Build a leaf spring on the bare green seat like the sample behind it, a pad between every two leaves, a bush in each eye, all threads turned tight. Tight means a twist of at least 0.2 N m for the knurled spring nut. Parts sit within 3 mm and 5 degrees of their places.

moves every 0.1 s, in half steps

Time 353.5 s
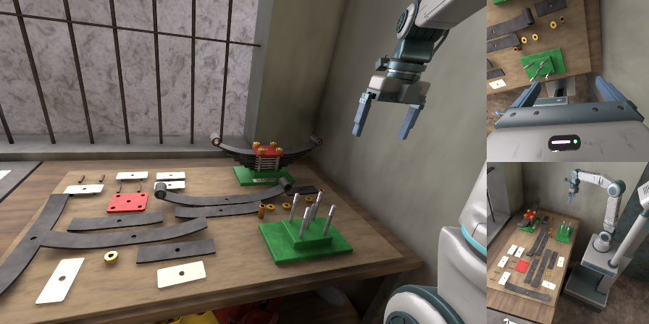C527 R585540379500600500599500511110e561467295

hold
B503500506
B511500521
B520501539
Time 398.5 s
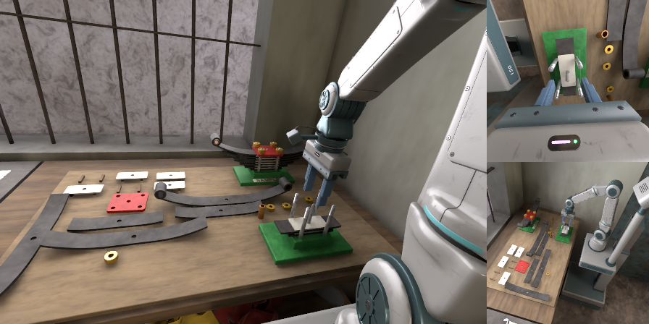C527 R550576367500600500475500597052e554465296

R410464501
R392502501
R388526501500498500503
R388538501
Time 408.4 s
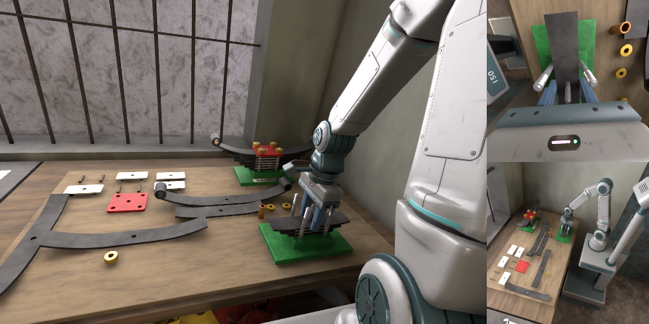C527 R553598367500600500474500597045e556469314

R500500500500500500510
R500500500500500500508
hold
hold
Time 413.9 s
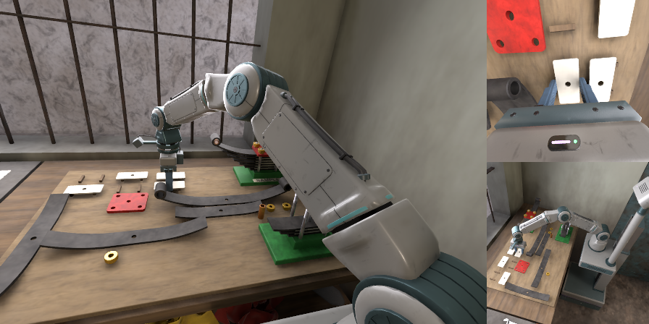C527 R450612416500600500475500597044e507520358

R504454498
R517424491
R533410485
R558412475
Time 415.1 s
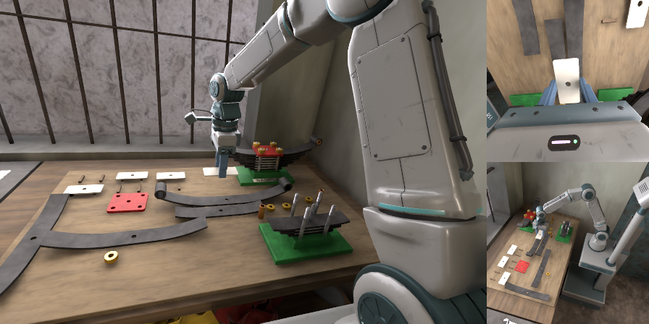C527 R495583395500600500475500597044e538480335

R608478453
R608478453
R606478450
R606478452
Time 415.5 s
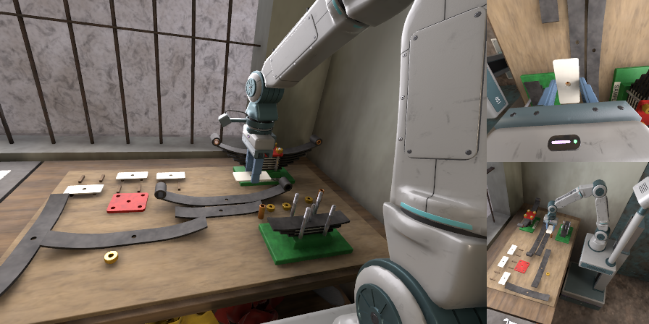C527 R516578384500600500474500597044e548471320

R606478452
R606478452
R606478452
R604480454
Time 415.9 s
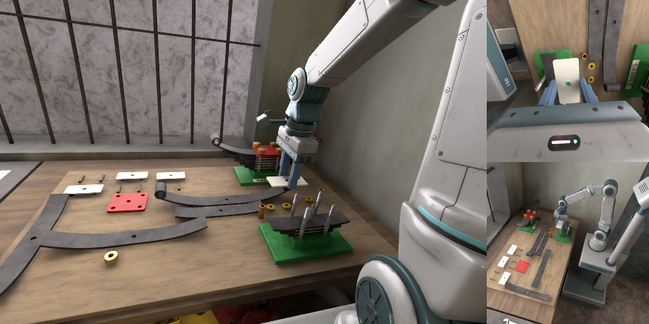C527 R538574374500600500475500597044e553467304

R598484458
R577504466
R554522474
R531530486
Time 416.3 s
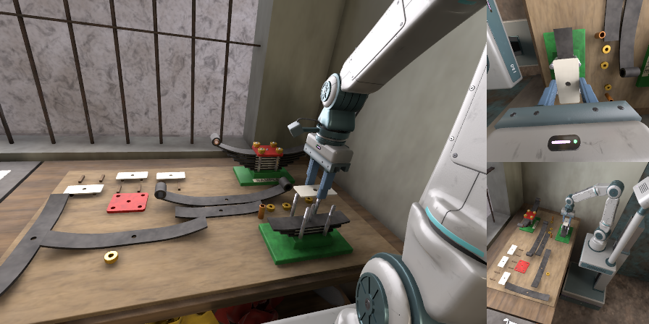C527 R552576367500600500474500597044e554465295

R514526495
R502516500
hold
R498500500
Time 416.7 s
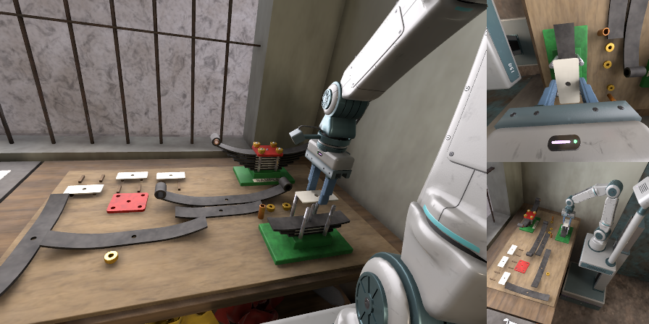C527 R553578367500600500474500597044e555466297

hold
hold
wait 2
R500510500
R500520500
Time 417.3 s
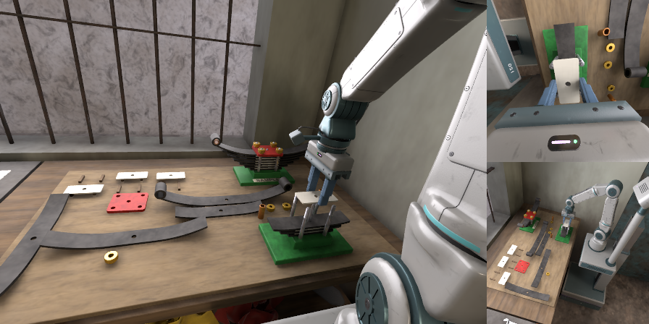C527 R553580367500600500474500597044e555466297

R500526500
R500526500
R500528500
R500530500
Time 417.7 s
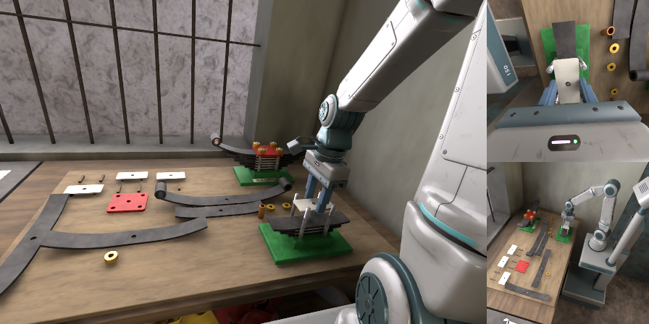C527 R553585367500600500475500597044e555466302

R500538502
R500544500
R500546500
R500540500
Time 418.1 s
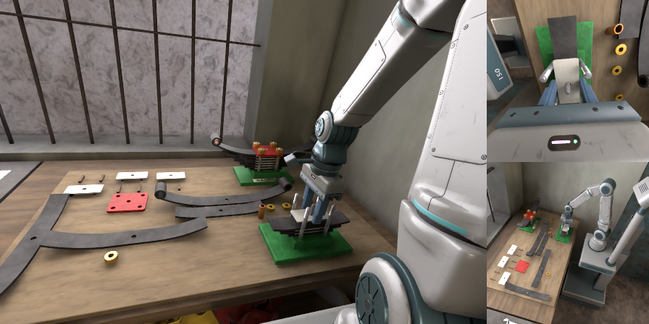C527 R553594367500600500475500597044e556468309

R500530500
R500518500
R500508500
hold
R500504500
hold
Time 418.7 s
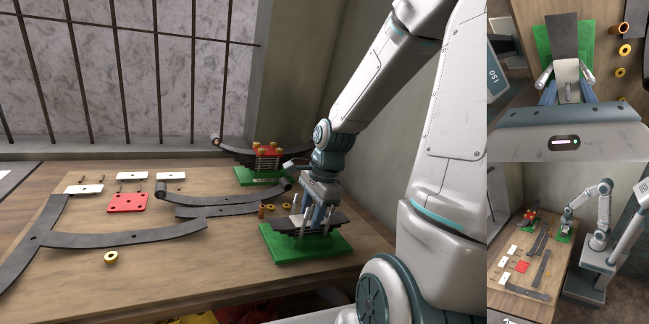C527 R553597367500600500474500597044e557469313

hold
R500500500
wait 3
R500500500500500500510
R500500500500500500508
